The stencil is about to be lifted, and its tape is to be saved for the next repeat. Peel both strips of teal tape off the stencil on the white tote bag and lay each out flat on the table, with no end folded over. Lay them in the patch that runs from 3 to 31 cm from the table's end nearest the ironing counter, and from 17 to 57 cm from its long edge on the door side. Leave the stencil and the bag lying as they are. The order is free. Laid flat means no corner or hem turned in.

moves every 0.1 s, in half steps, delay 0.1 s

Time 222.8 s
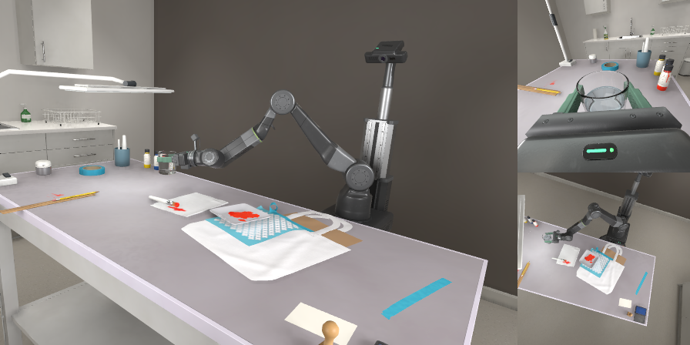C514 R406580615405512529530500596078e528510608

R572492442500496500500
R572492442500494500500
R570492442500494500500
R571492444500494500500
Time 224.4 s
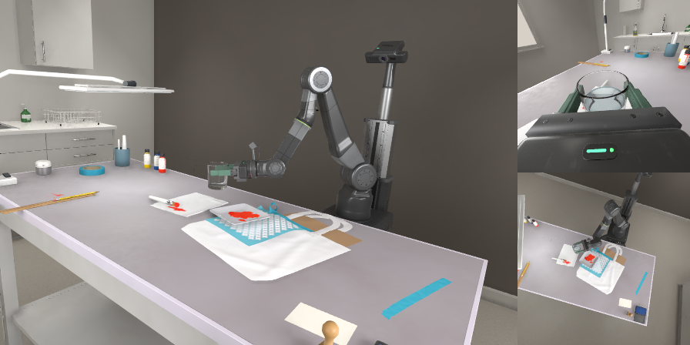C514 R466578564401512504504500600078e555488587

R568498448500488500500
R565498453500488500500
R561498458499488502500
R560500462499488502500
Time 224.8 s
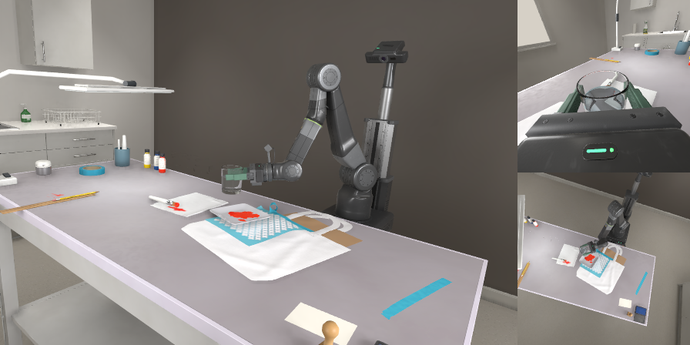C514 R479579554401512495495501600078e560486582

R560500462502488501500
R562500462502486501500
R561498464500486500500
R559500464500486500500
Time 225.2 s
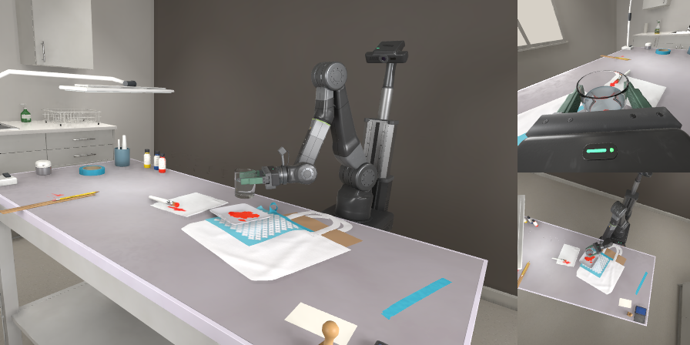C514 R492579545402513486486500599078e564485579

R559500464499486502500
R560500462499488502500
R560498462500488500500
R562500462500486500500
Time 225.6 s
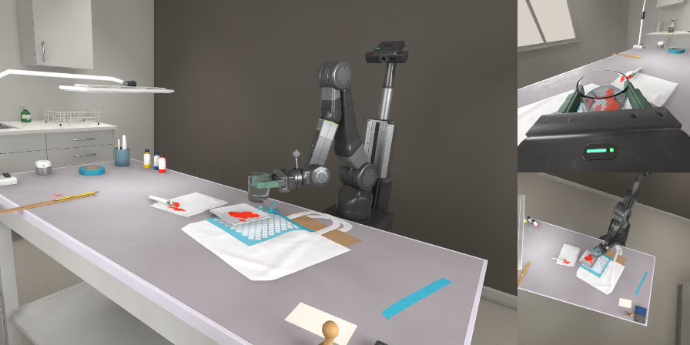C514 R504580537404512477477500597078e569484574

R561500464500486500500
R559504466500488500500
R554510466499490502500
R546522472499492502500
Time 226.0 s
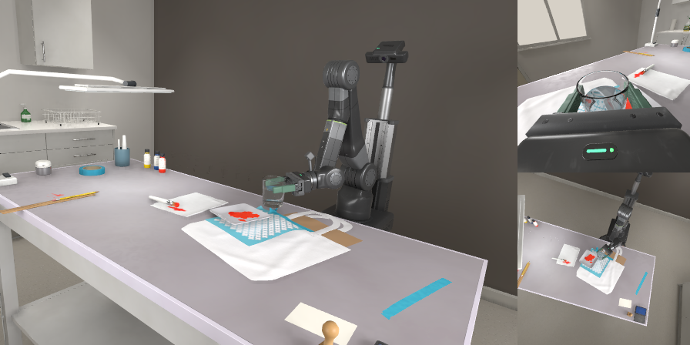C514 R516581529406512468468500595078e572485568

R534530479500494500500
R522532488
R512532493
R507534496
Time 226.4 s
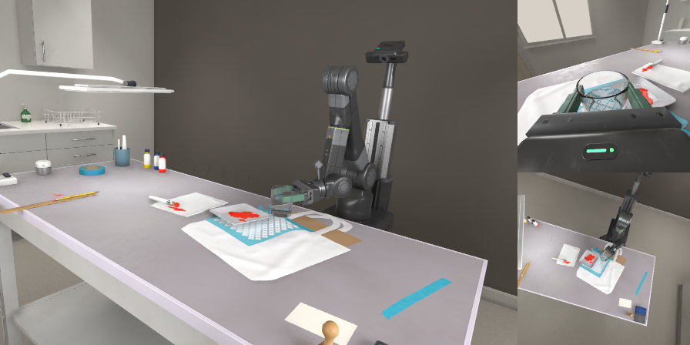C514 R521587525407512466465500594078e570489560

R504532499
R502526501
R501518502
R501510502
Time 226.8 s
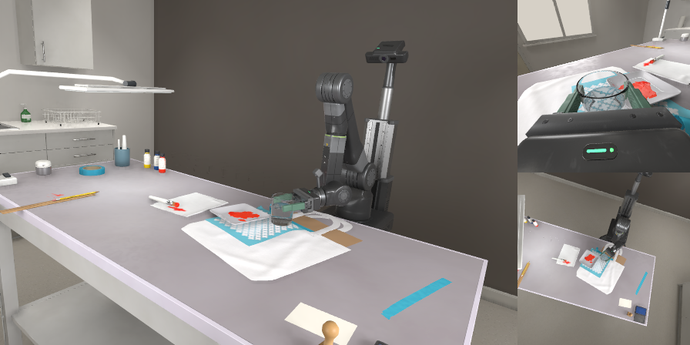C514 R522594525407512466465500594078e564496553

hold
hold
hold
hold
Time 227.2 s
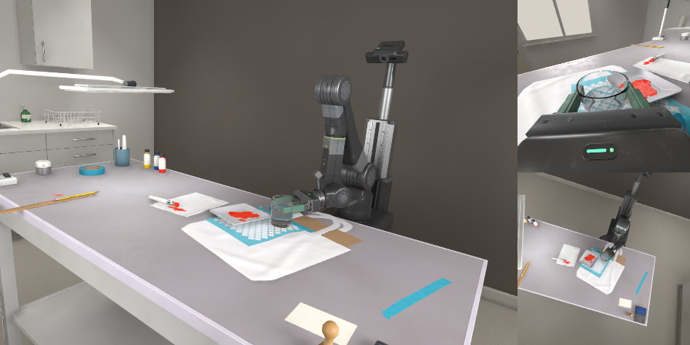C514 R522595525407512466465500594078e562498551

hold
hold
R501498502
hold
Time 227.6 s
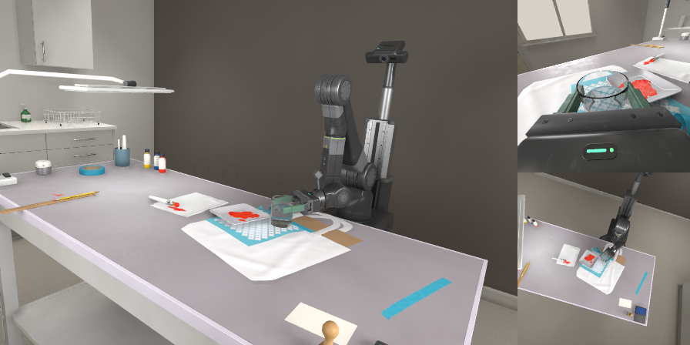C514 R522595525407512466465500594078e562498551

hold
R501496502
hold
R501498502
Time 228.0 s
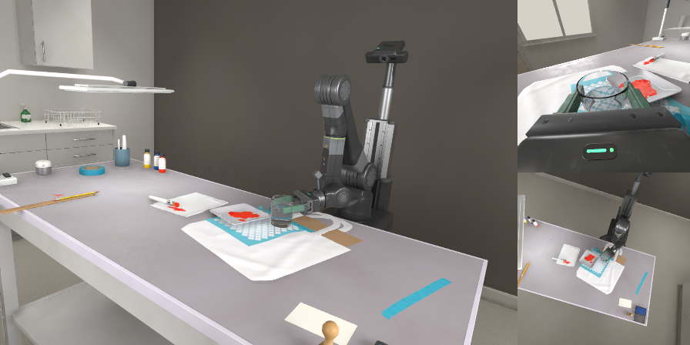C514 R522595525407512466465500594078e562498551

R501502502
R501502502
R502502501
R502502501
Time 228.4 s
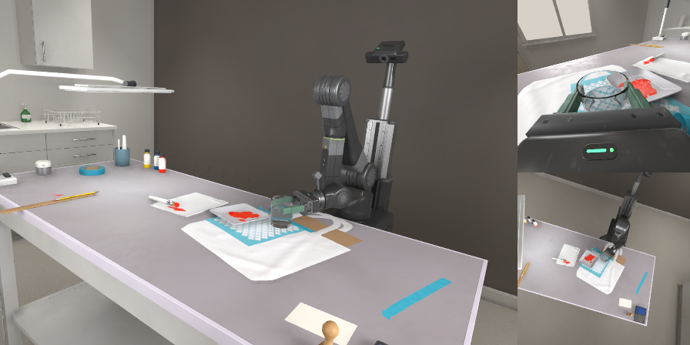C514 R522596525407512466465500594078e561499550

R501502502
R501502502
R501502502
R502502501
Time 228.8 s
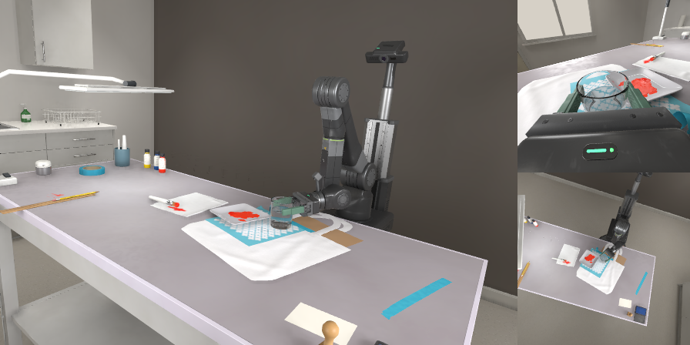C514 R522597525407512466465500594078e560500549

R502502501
hold
R502498501
hold
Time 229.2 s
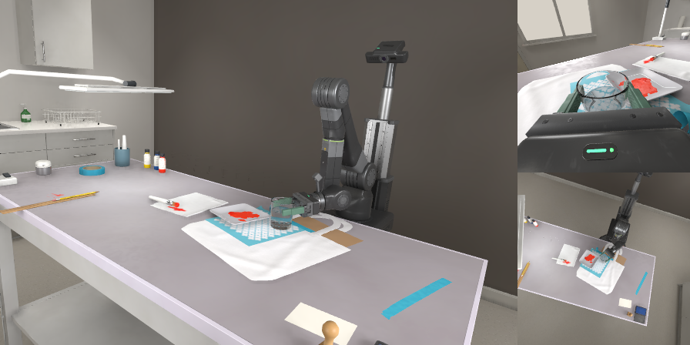C514 R522597525407512466465500594078e560500549

hold
hold
R501498502
hold
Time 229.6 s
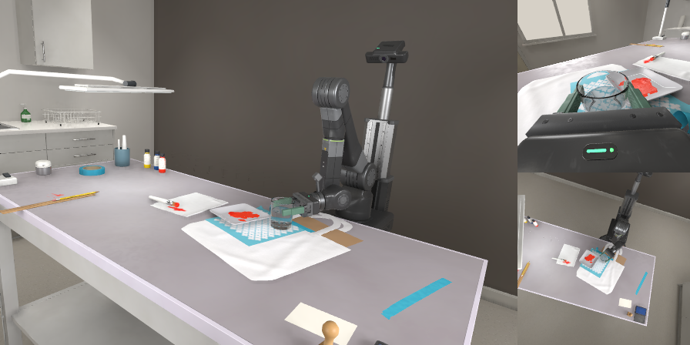C514 R522597525407512466465500594078e560500549

R501500502500500500532
hold
hold
hold
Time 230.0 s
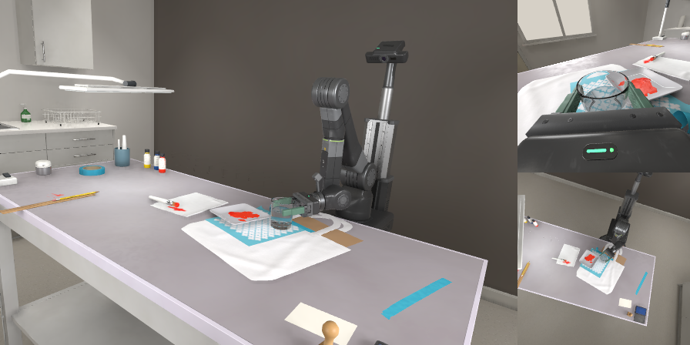C514 R522597525407512466465500594092e560500549

R500498500
hold
hold
hold
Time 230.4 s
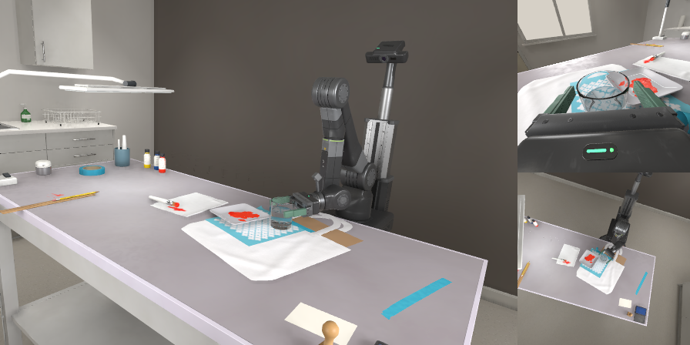C514 R521597525407512466465500594110e560500549

R517490507
R531482514
R539478516501500496500
R537478515503502490500
R537474517506504481500
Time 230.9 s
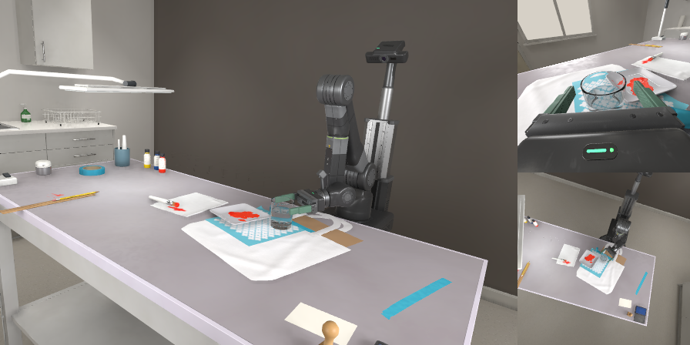C514 R528594527407514466466500594110e569494552

R537472517509508471500
R536472519512508468500
R537474517512506466500
R533478516509506469500
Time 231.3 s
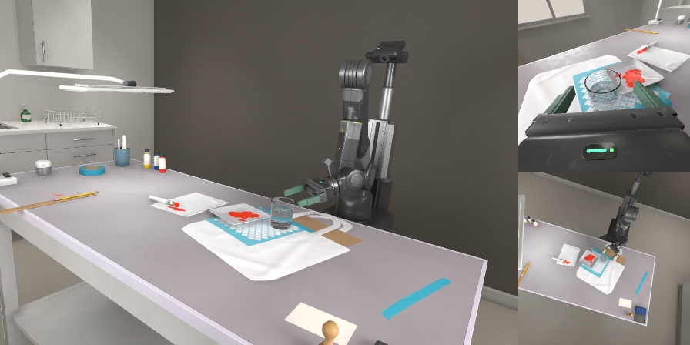C514 R535588531411535472470500595110e591478573

R528480511508506473500
R517490505
R506496502502500494500
hold
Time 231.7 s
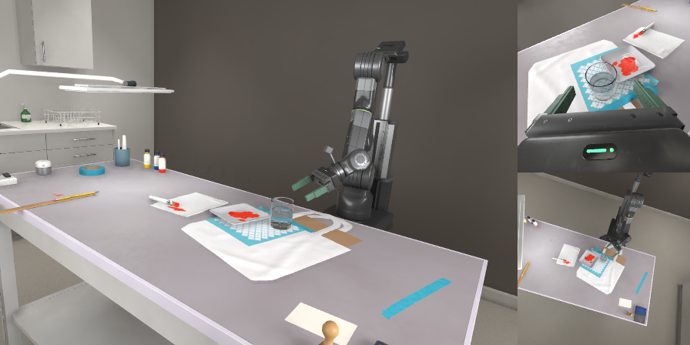C514 R540585532416549477473500596110e600474584

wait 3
R500500500
hold
hold
R493480517498502499460
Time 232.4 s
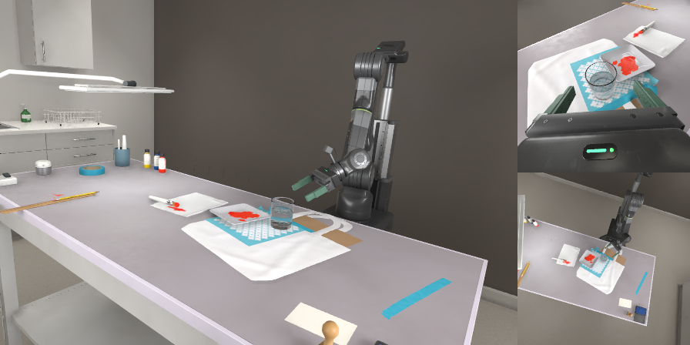C514 R540585532417550476473500596110e600474584

R486460533498506499460
R480454544493516496460
R476460545489526495500
R476468539487534494460
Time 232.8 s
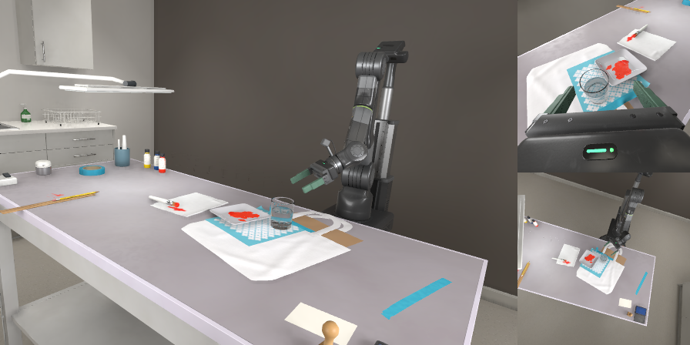C514 R537578539416551481481505598097e606473597

R478478531485536493460
R481484530486536492460
R482484530485536493460
R484484531487536494465
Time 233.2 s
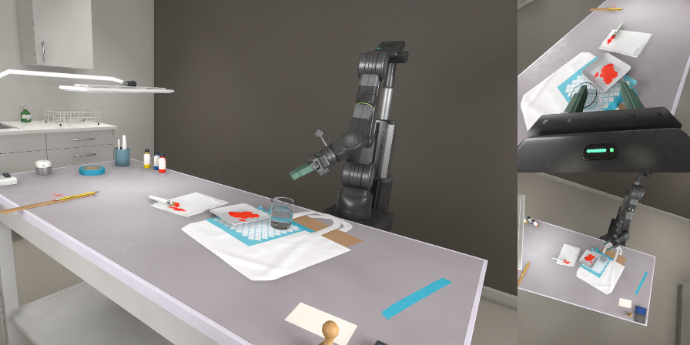C514 R533573546416554495504514599051e608472600

R484484531487536494500
R486486531487536496500
R488486532487536496500
R488486532487536496500
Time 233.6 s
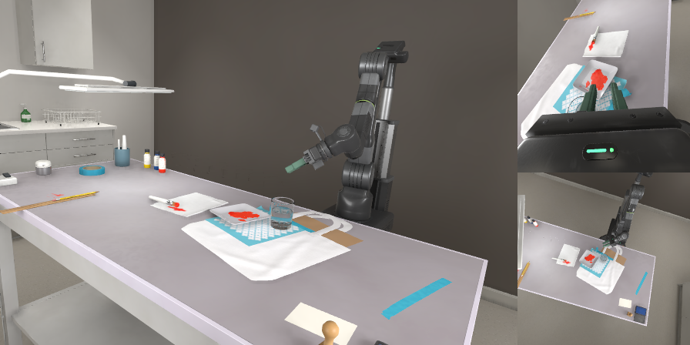C514 R529570553420558513533525591016e609472601

R490488533487536496500
R493490531487534496500
R495490532487536496500
R495490530487536496500
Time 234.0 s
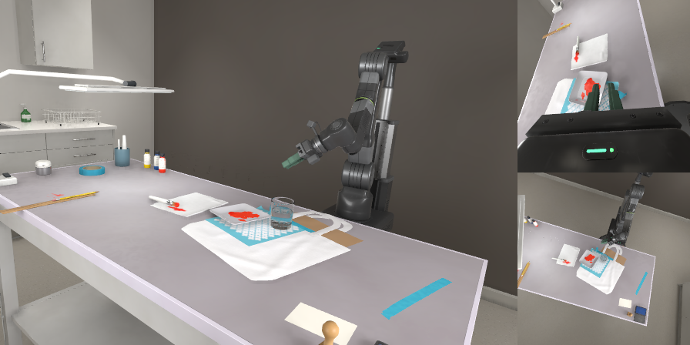C514 R527567560427563527556532576016e609472602

R497492530489536497500
R499492531489536497500
R500492529489536497500
R502494528489536497500
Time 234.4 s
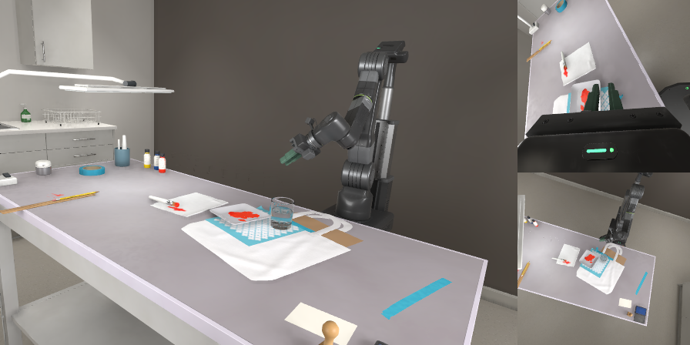C514 R527566567438568539575537555016e609472601

R502496528489536497500
R504496528488536498500
R505496526490536499500
R507498525490536497500
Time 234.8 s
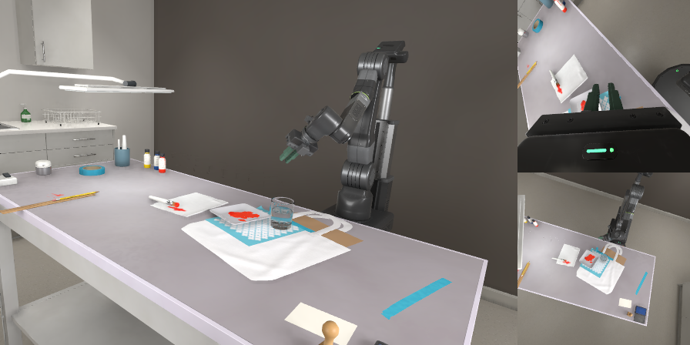C514 R528565572449572547586539533016e608472601

R507500525490538497500
R508500523490538497500
R508500521490536499500
R511502520490536499500
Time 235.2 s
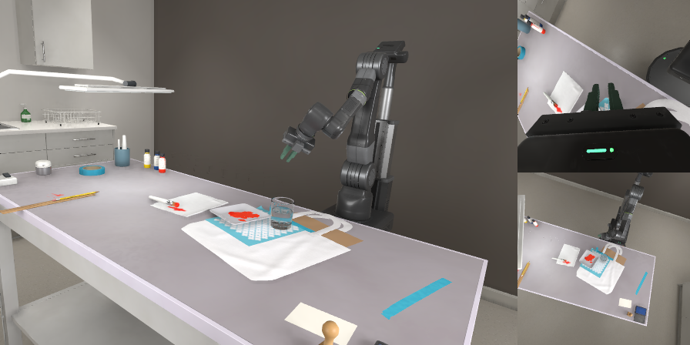C514 R529565578466578553592539502016e607472599

R513502521490536497500
R511504518490536497500
R512504516490538497500
R512506514490538497500
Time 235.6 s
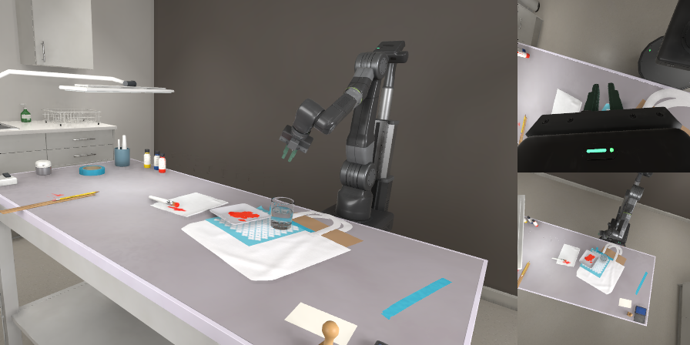C514 R532565581480582554590537478016e606473599

R513506512490536497500
R515508513490536497500
R514508510490536497500
R514510510492538498500
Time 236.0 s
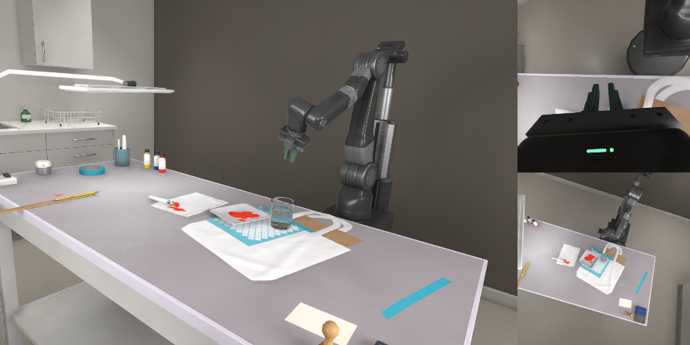C514 R535567585498586551579532448016e604473597

R514510508492538498500
R513510506492536498500
R513512504490536497500
R514514502491538495500
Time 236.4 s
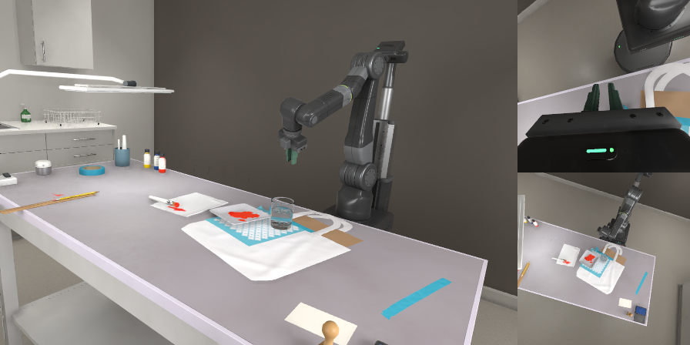C514 R537570586513589544562527426016e601473597

R514514502491538495500
R513514500493536496500
R513514500493536496500
R511514497491536495500
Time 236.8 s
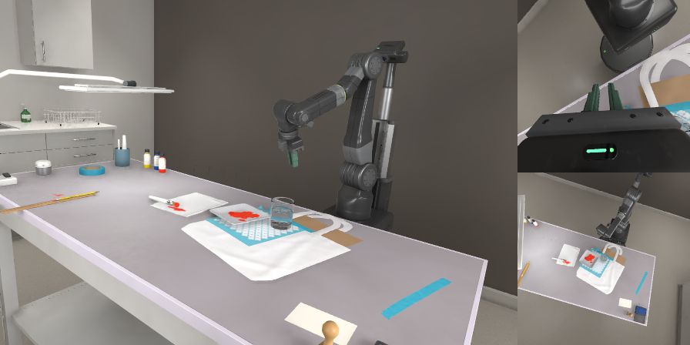C514 R540572586525591534543521412016e599473596

R509516497491538495500
R510518495493538496500
R509518492493536496500
R507516492491536495500
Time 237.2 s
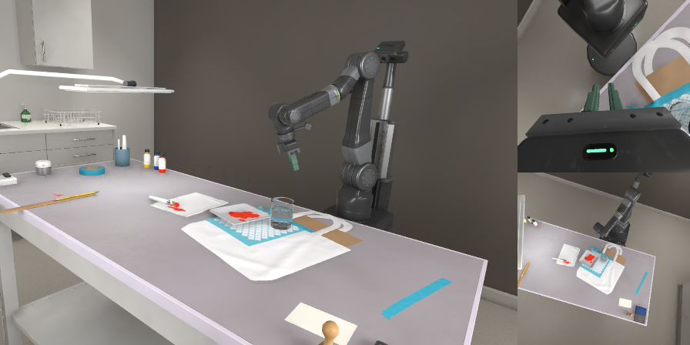C514 R542576586536591520517514403016e596473596

R505518491491536495500
R505520491491536495500
R505520491492536493500
R503518489490536493500
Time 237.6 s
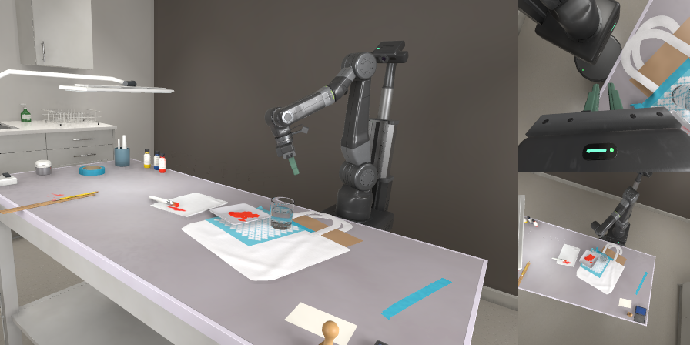C514 R543581583543590501487507401016e592474596

R500520487489536495500
R500520487490536493500
R498520487490536493500
R496520486490536493500
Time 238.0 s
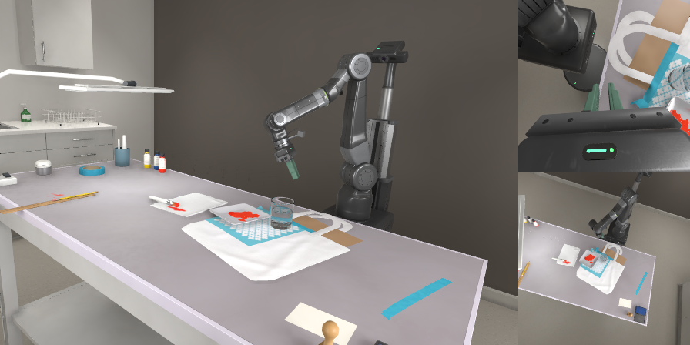C514 R543585581545587482462501408016e587475596

R495522488490536493500
R493522488490536493500
R491520487490536493500
R488522486490536493500
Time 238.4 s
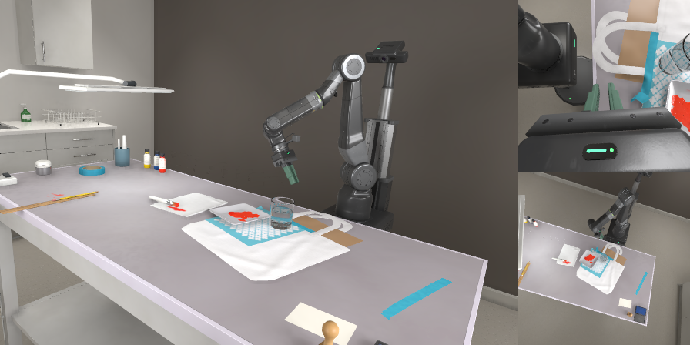C514 R541590578543583463438497421016e582476598

R487522488488536492500
R485520487488536492500
R485520489488534492500
R483522488485534493500
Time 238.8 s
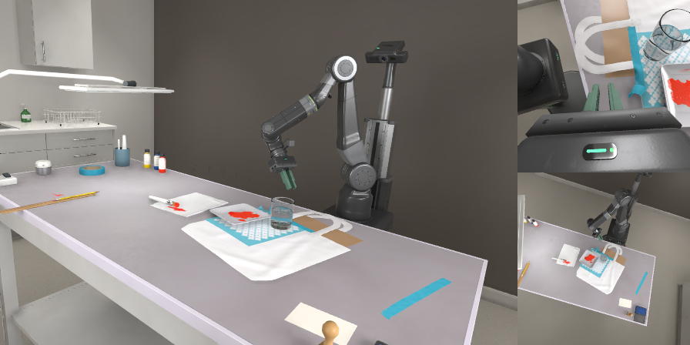C514 R538595575535576446419495441016e576478600

R480522490486534492500
R478520491486534492500
R478520491486534492500
R477520493485534493500
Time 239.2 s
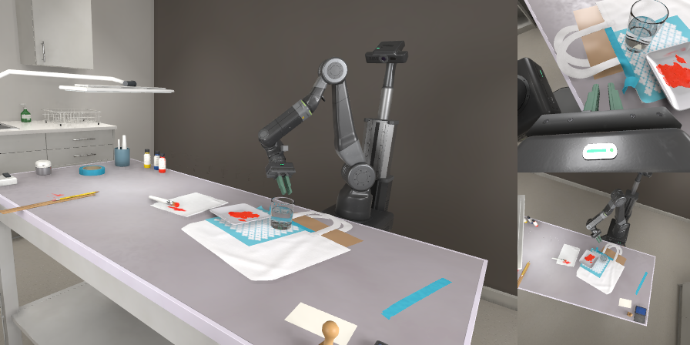C514 R533599573524568430407496464016e567481603

R475518494483534493500
R474518496483534493500
R476516497485530493500
R486510498491518495500
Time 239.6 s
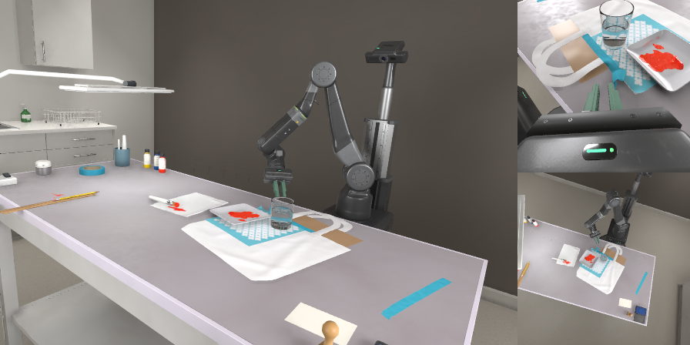C514 R528603573511559420401498485016e561484607

hold
hold
hold
R500500500
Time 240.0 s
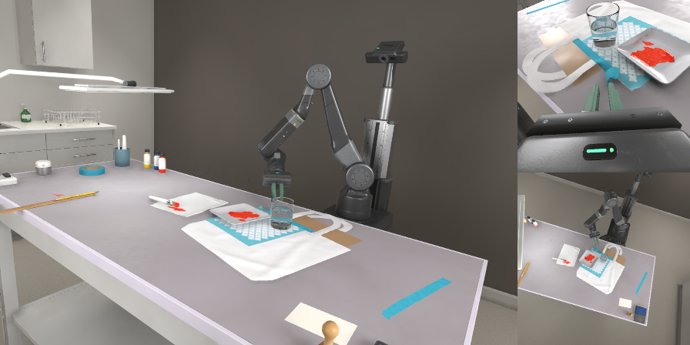C514 R526604572505555417400500493016e558485609

hold
R498502499498504499500
R494504498494510498500
R492506500494512498500
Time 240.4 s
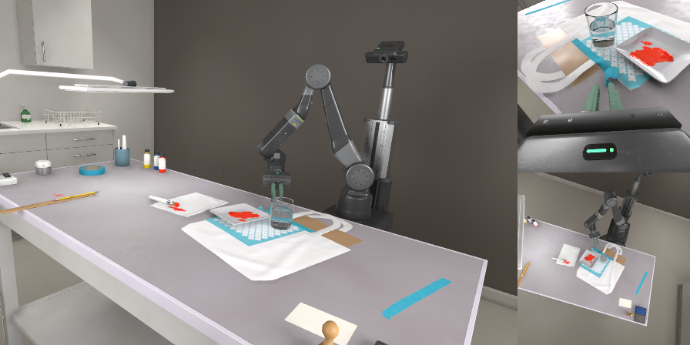C514 R525605572504554416400500495016e558486609

hold
hold
hold
hold
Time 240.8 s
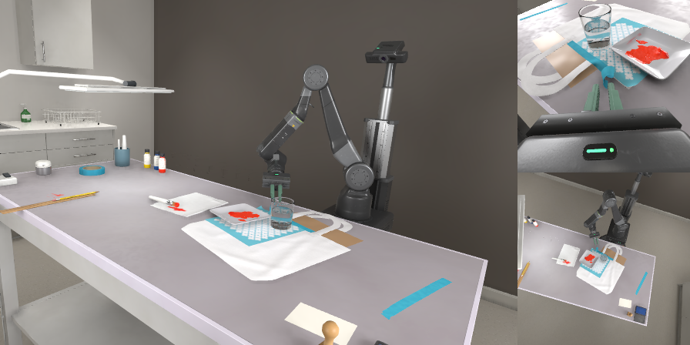C514 R524606573500553415400500500016e556487610

hold
R502498499
R503498497
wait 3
R502504492
R503510484
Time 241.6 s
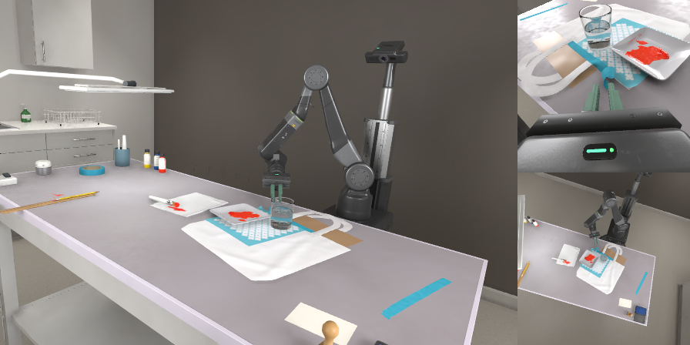C514 R524605572500553415400500500016e556487610

R503512478
R503512478
R502512480
R502512480
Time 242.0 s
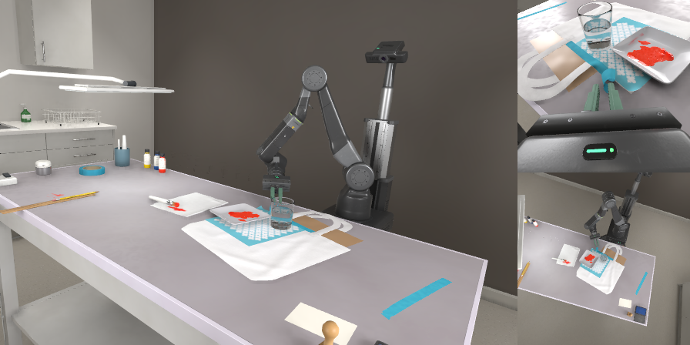C514 R524608568501553415400500500016e553488608

R502512480
R503510482
R503506489
hold
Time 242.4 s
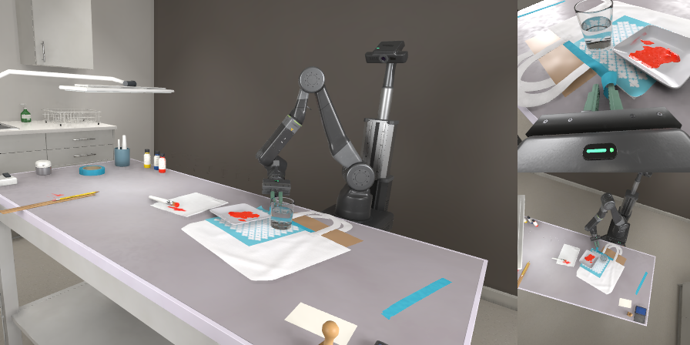C514 R524611564501553415400500499016e551489606

hold
hold
R500498500500500500484
hold
hold
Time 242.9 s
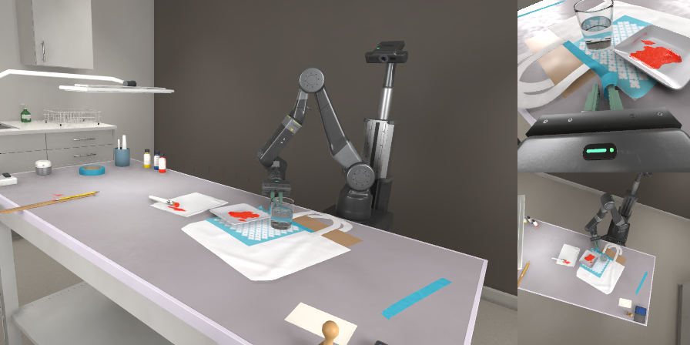C514 R524611564501553415400500500016e551489606

hold
hold
hold
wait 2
R506486500502500499500
